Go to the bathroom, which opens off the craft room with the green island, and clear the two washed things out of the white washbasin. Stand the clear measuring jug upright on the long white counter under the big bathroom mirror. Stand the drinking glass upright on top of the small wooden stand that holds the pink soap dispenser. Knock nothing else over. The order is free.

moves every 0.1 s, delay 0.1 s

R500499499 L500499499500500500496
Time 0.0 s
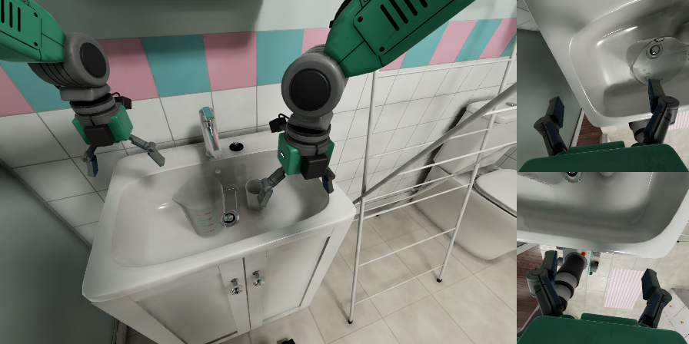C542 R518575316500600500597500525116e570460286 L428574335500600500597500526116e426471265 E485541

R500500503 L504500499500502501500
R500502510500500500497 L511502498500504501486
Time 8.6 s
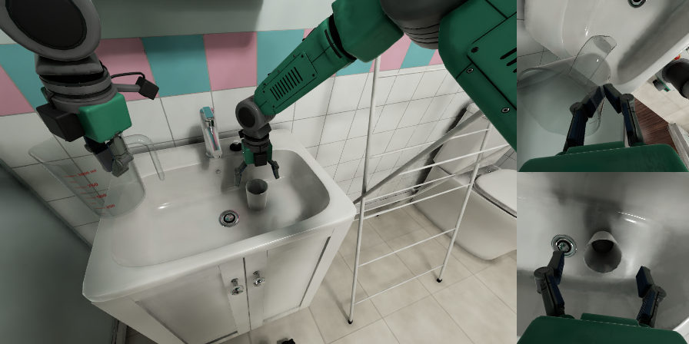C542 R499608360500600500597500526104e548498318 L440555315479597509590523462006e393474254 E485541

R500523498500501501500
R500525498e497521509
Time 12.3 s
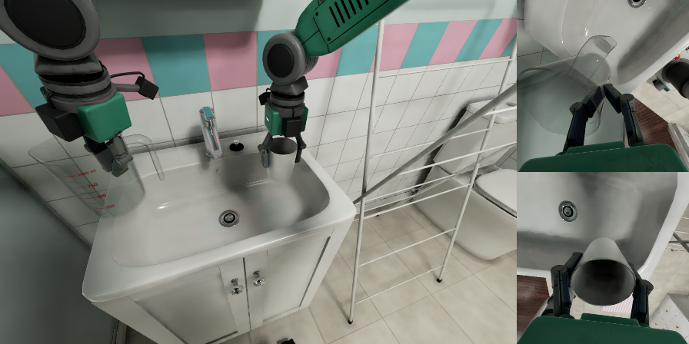C542 R517573340499600501597500525066e573467296 L440555315479597509590523462006e393474254 E485541

R519493479
R510496489
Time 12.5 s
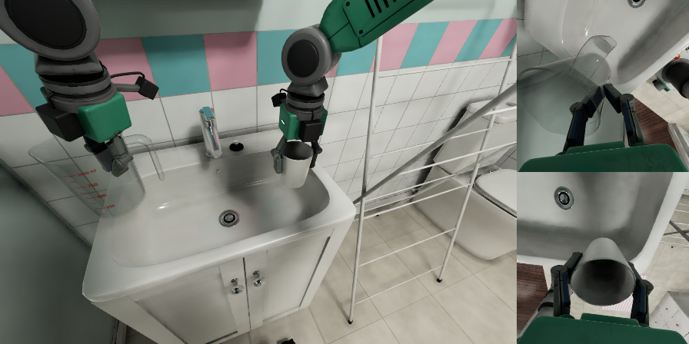C542 R521572335499600501597500525066e575465294 L440555315479597509590523462006e393474254 E485541

hold
hold
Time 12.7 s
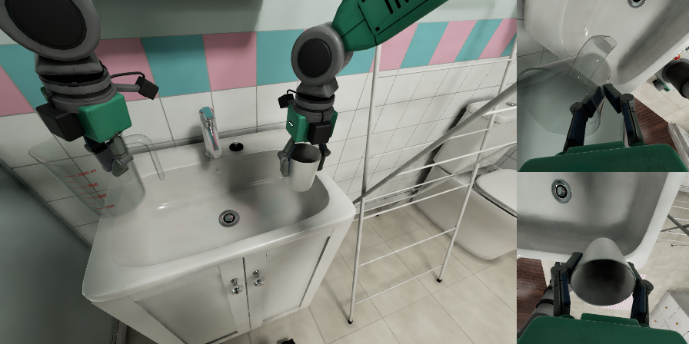C542 R523571333500600500597500525066e577464292 L440555315479597509589523462006e393474254 E485541

hold
hold
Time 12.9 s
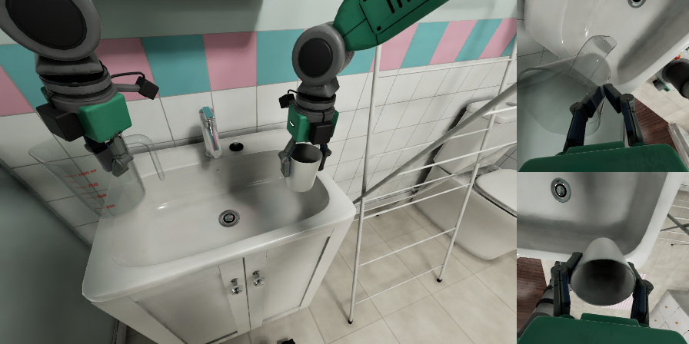C542 R523571333500600500597500525066e577464292 L440555315479597509589523462006e393474254 E485541

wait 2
R499498499
hold
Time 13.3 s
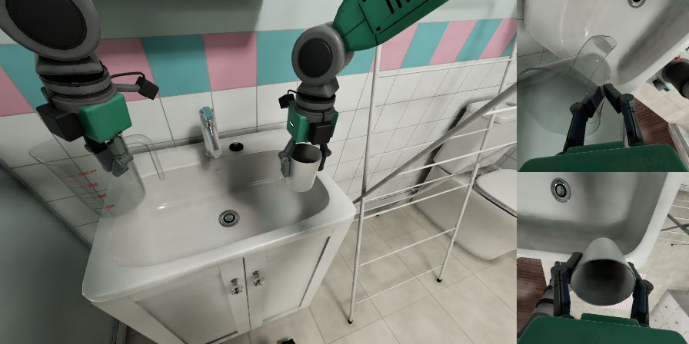C542 R523571333500600500597500525066e577464292 L440555315479597509589523462006e393474254 E485541

hold
hold
E504493
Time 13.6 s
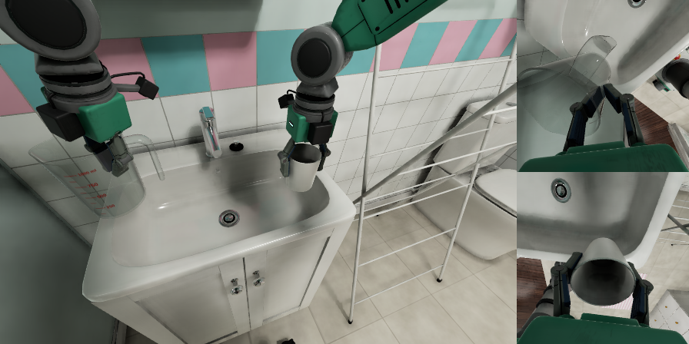C542 R523571333500600500597500525066e577464292 L440555315479597509589523462006e393474254 E485541

E515476
E526459
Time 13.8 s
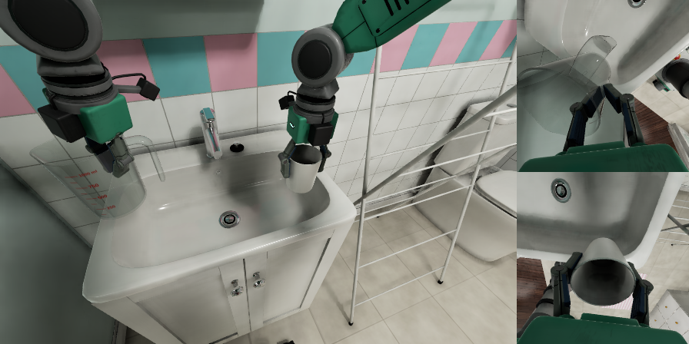C541 R524571332500600500597500524066e577465291 L440555315479597509589523461006e393474255 E486541

E528456
hold
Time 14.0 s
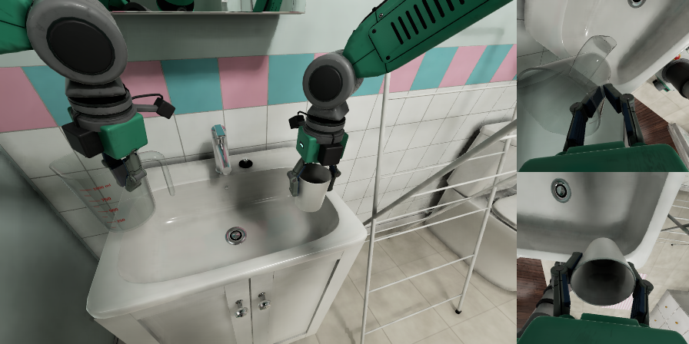C536 R530573330500600500598500519066e581467286 L445557317480597511587523456006e395476260 E489536

hold
hold
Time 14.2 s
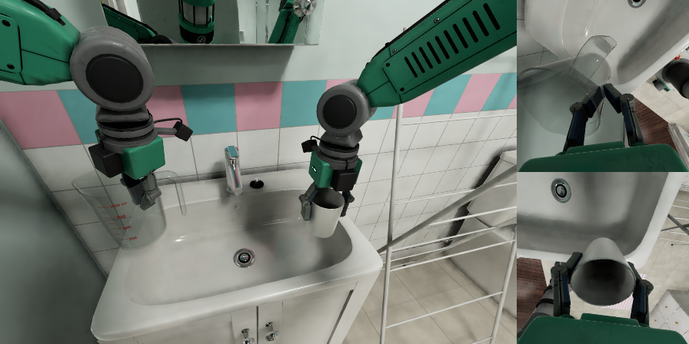C532 R534575328500600500599500515066e583468282 L450559319480597511585523452006e396478264 E492532

hold
hold
hold
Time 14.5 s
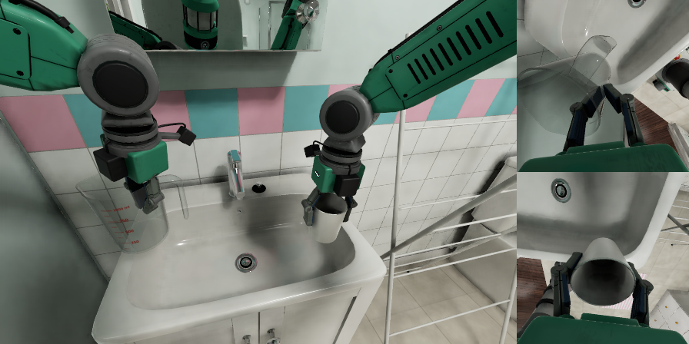C532 R535575328500600500599500514066e584468281 L450559319480597512585523452006e397478265 E492531

hold
B499499499
B494495494
B486488485
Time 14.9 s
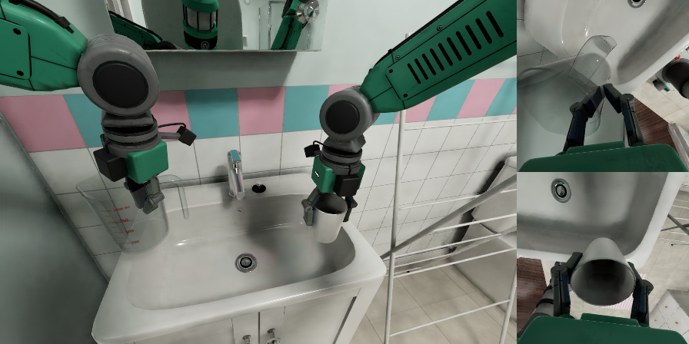C532 R535575328500600500599500514066e585468280 L450559319481597511585523452006e398478264 E492531

B476480476
R506498497 B468474469
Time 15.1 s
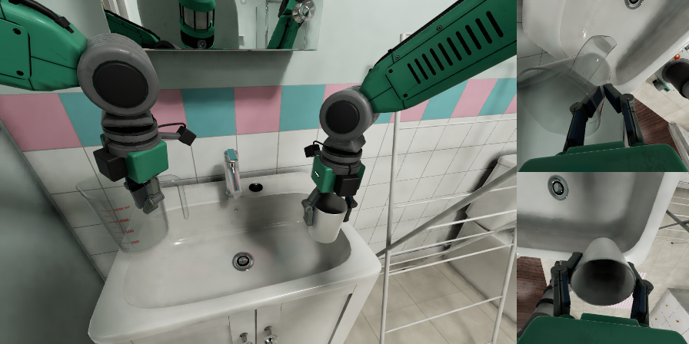C532 R535575327501600500599499514066e586468281 L451560319481598511585522452006e399478264 E492531

B461468462
B455464455
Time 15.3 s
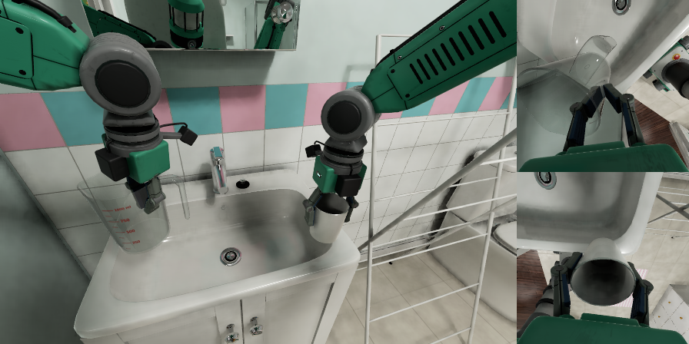C532 R536575328500600500599500514066e587468281 L451560319481598511585522452006e400478265 E492531

B451461450
B448460448
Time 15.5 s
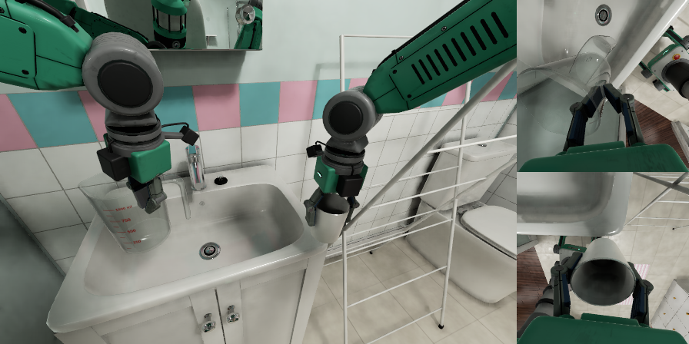C532 R536575328500600500599500514066e589468277 L451559319480597511584523452006e402478264 E492531

B445459446
B445459446
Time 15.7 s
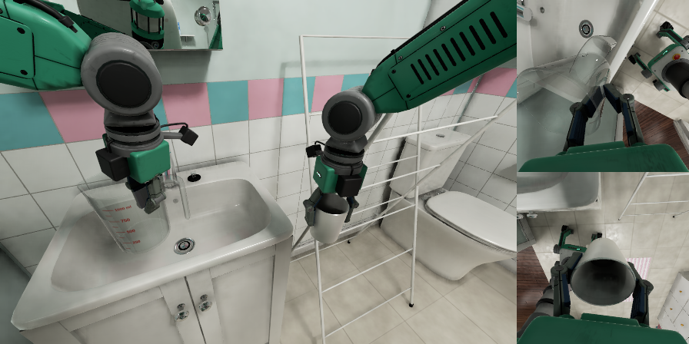C532 R535575328500600500599500514066e585468281 L451559319480597511584523452006e397478265 E492531

B447459447
B451461451
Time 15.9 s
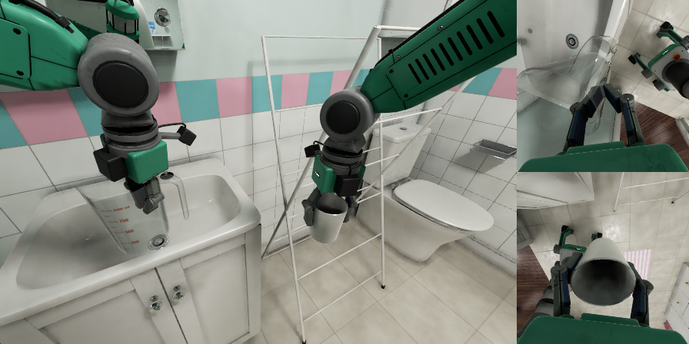C532 R535575328500600500599500514066e584468281 L450559319480597511585523452006e396478265 E492531

B456465455
B462470461
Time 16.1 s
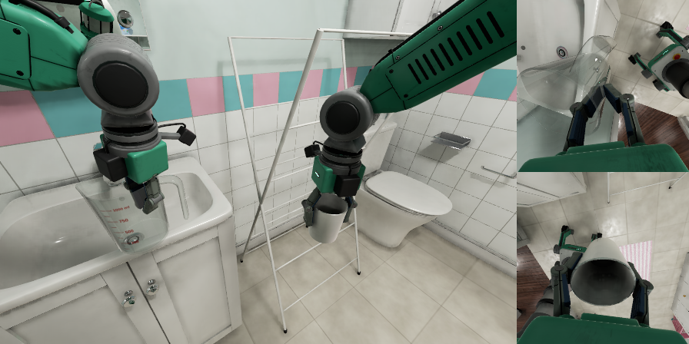C532 R535575328499600500599501514066e583468281 L450559319480597512584523452006e396478265 E492531

B469475469
B477481477
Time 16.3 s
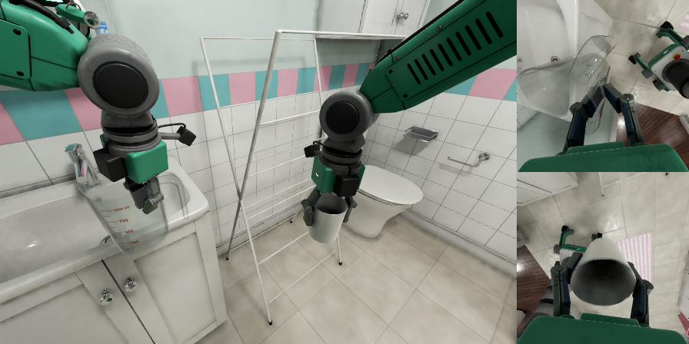C532 R534575328499600500599501514066e582468282 L449559319480597512584523452006e395478265 E492531

B486489485
B494495493
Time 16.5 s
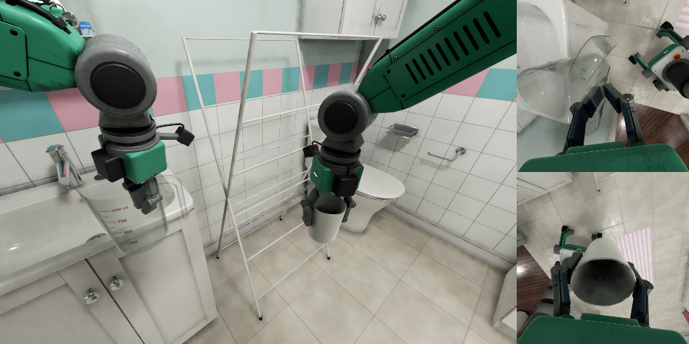C532 R534575328499600500599501514066e581468282 L449559319480597512584523452006e394478265 E492531

B501495494
B505488488
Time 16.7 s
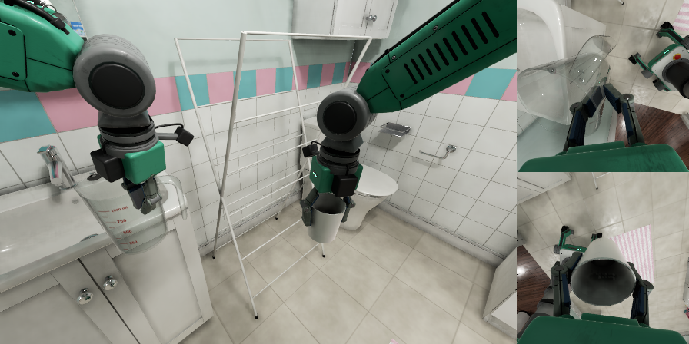C532 R533575328499600500599501514066e581468282 L449559319480597512584523452006e394478265 E492531

B508478479
B510469470
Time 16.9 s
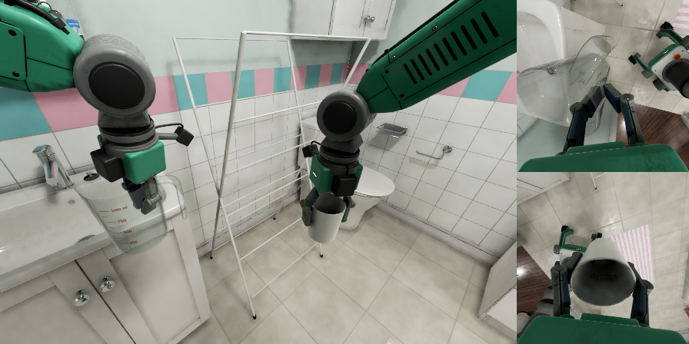C532 R535575328501600500599499514066e584468282 L450560320481598512585522452006e397478265 E492531

B512461462
B514454454
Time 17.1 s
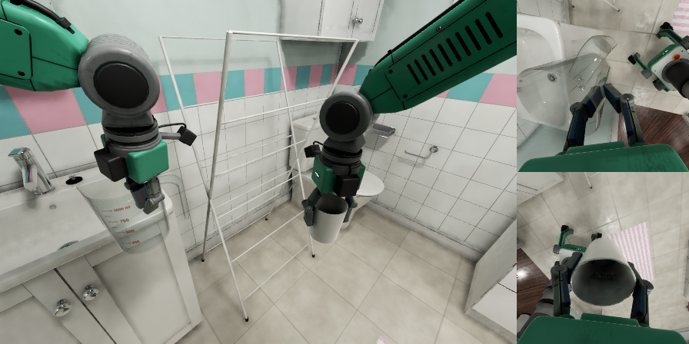C532 R536575328501600500599499514066e587469282 L451560320482598512585522452006e400478266 E492531

B516448447
B516443441
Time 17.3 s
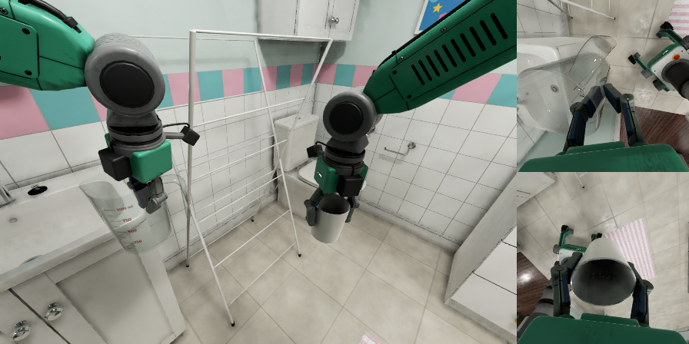C532 R537575328500600500599500514066e592469282 L452559320481597512585523452006e405478270 E492531

B517439436
B519435433
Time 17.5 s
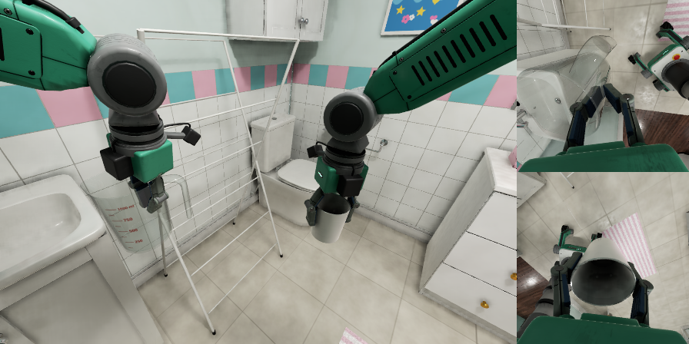C532 R537575328500600500599500514066e592469282 L452560320481597511585522452006e405478271 E492531

B520432430
B519430428
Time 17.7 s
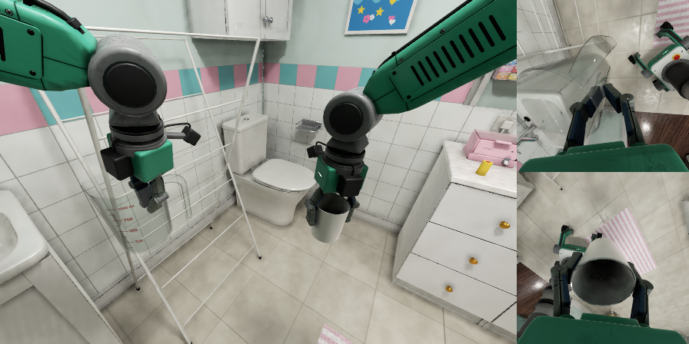C532 R537575329500600500599500514066e587469283 L452560320481597511585523452006e401478267 E492531

B519430428
B519431430
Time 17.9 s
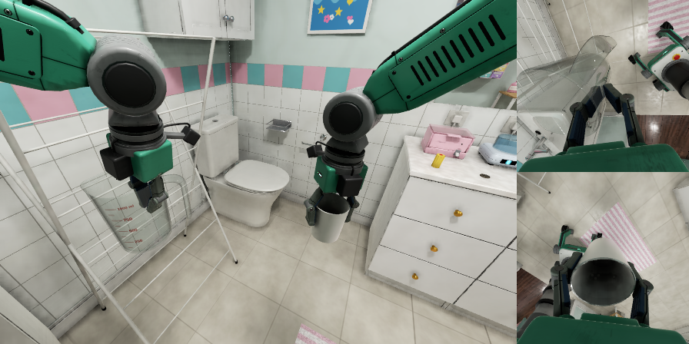C532 R536576328500600500599500514066e592469282 L452560320480597511585523452006e404478270 E492531

B519433431
B518436434
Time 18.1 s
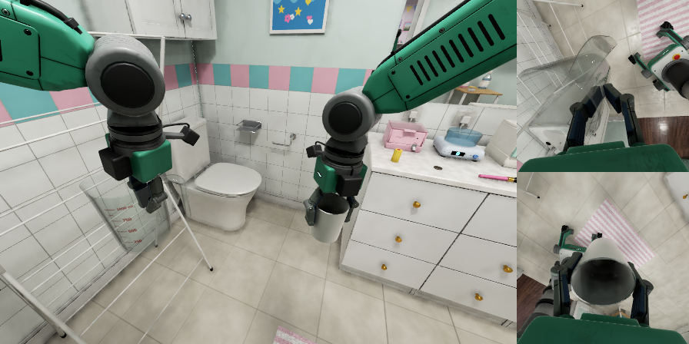C532 R536575328500600500599500514066e590469282 L451559320480597511584523452006e403478270 E492531

B517441439
B516446445
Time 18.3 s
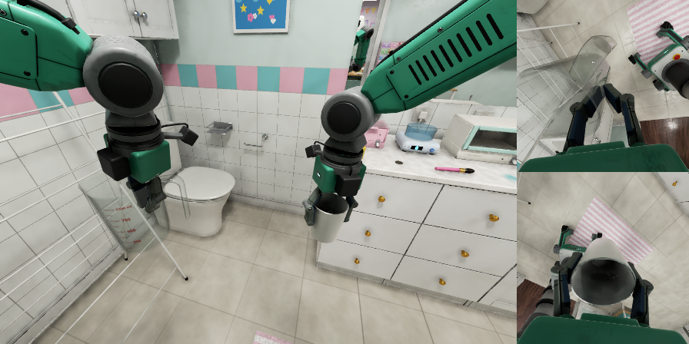C532 R535576328500600500599500514066e585469282 L451559320480597511585523452006e398478266 E492531

L499498498501500500500 B514452451
B512459457
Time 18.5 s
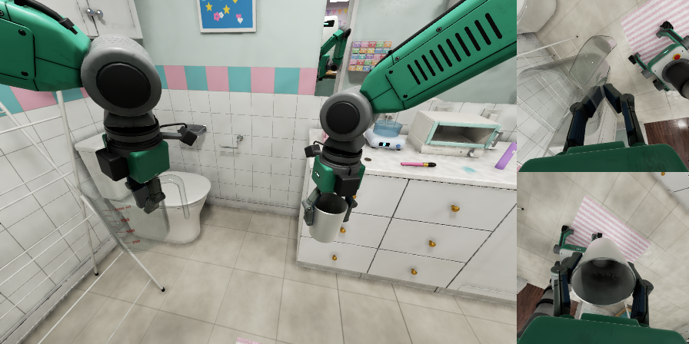C532 R535576328499600500599501514066e584469282 L450559320480597511584523452006e397478265 E492531

B510466465
B508475474
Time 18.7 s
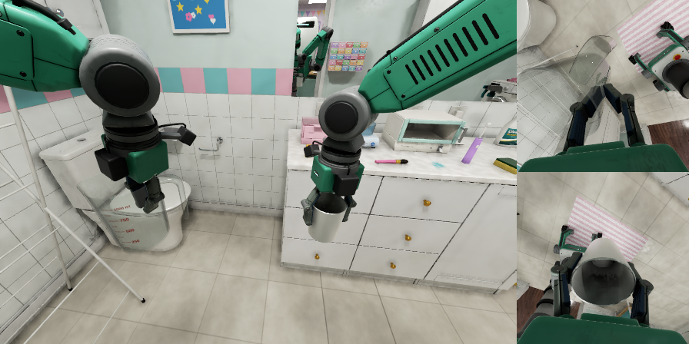C532 R534575329499600500599501514066e583469283 L450559320480597512584523452006e396479266 E492531

B506484483
B503493492
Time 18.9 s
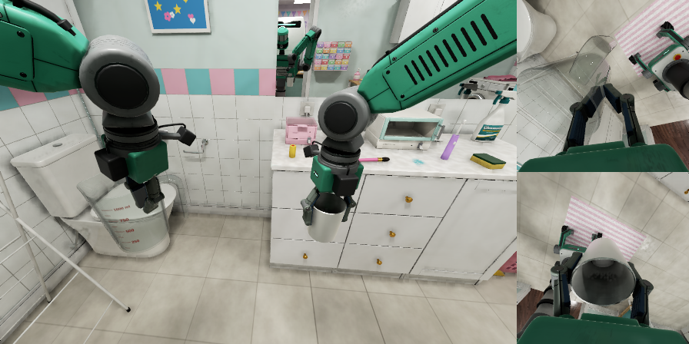C532 R534576328499600500599501514066e581469283 L449559320480597512584523452006e394479266 E492531

hold
hold
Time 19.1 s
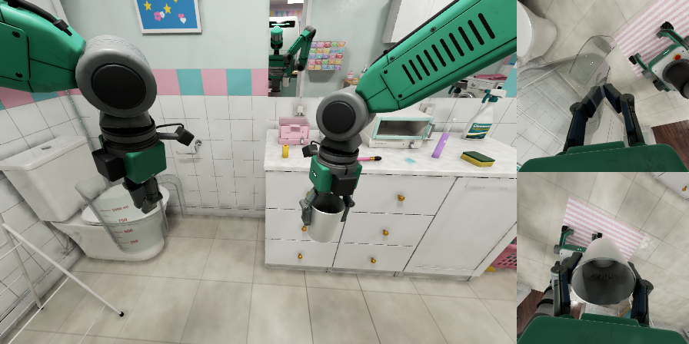C532 R533576328499600500599501514066e580469283 L448559320480597512585523452006e393479265 E492531

hold
hold
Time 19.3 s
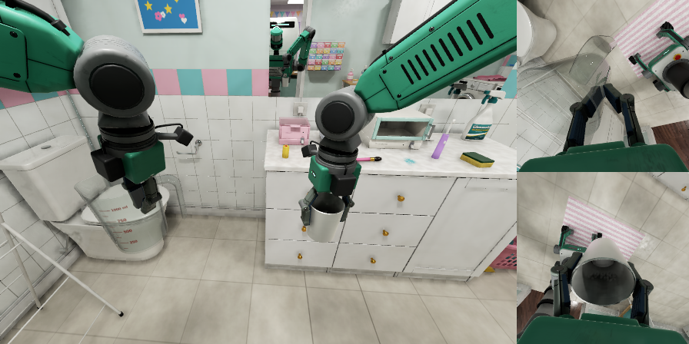C532 R533575328500600500599500514066e581469283 L449559320481597512585523452006e395479266 E492531

hold
hold
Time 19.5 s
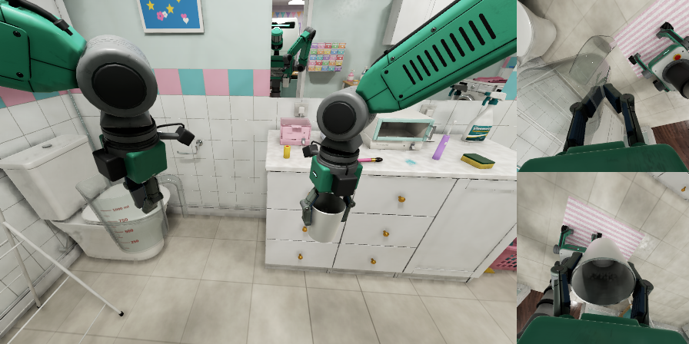C532 R534575329500600500599500514066e583469283 L450559320481597512585523452006e397479266 E492531

hold
hold
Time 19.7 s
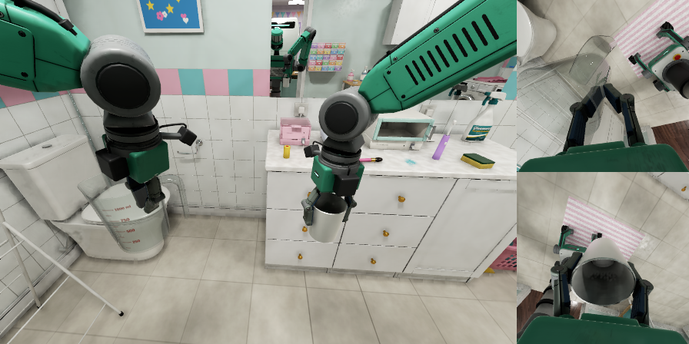C532 R535575329500600500599500514066e584469283 L450559320480597512584523452006e397479266 E492531

hold
B501499499
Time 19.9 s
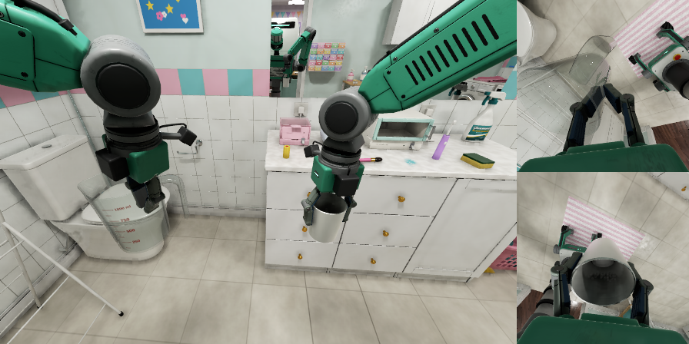C532 R535575329500600500599500514066e583469283 L450559320480597512585523452006e397479266 E492531

B505497497
B511493493
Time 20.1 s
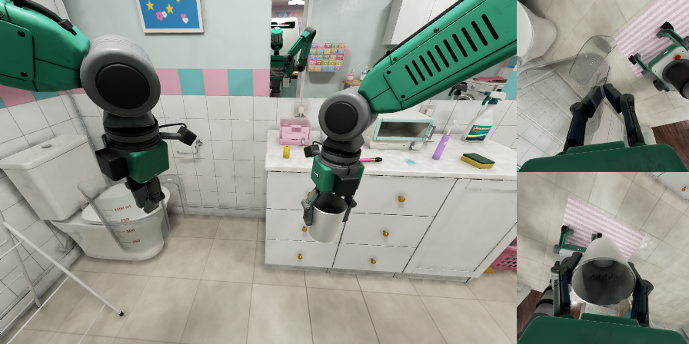C531 R535575329500600500599500514066e584469284 L450559320481597512585523452006e397479267 E492531

B517489489
B524484484
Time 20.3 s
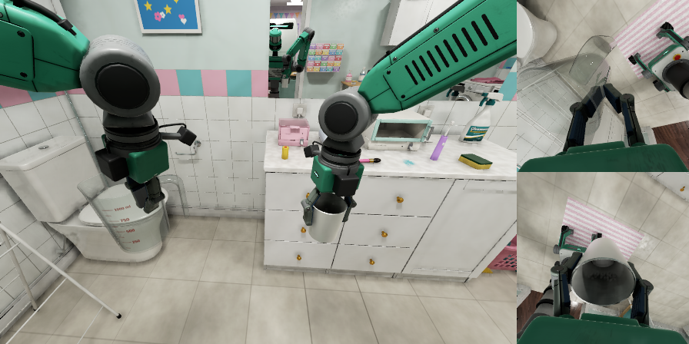C531 R535575329500600500599500514066e585469285 L450559321481597512585523452006e398479269 E492531

B530480480
B536476476
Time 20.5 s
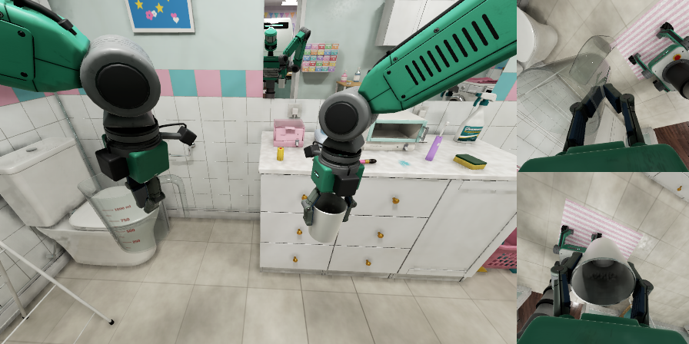C531 R535575329500600500599500514066e585469284 L450559321481597512585523452006e398479267 E492531

B541473473
B546470470
